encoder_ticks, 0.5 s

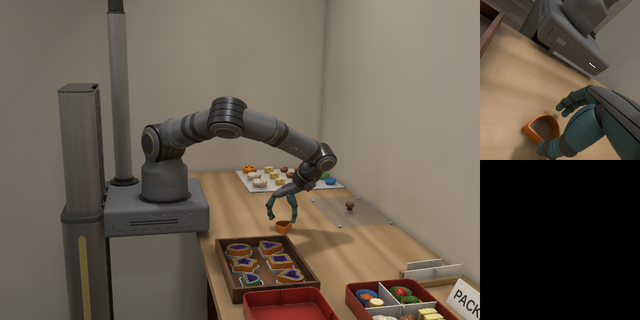R joints 59 65 62 93 -33 86 -131, 391 -68 40, 0 0 -100, -81 58 0, 52, tips 13 7 105, 18 72 106, 3 72 105. Torso joints 588. Base. Camera 9 -1390 547, 18 95 -24, 98 -19 1
2724,2789,2751,3112,1668,3029,552,52,13,7,105,18,72,106,3,72,105,588,0,0,2048

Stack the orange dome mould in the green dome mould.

2721,2819,2745,3108,1641,3015,557,51,13,8,105,18,71,105,3,70,105,589,0,0,2048
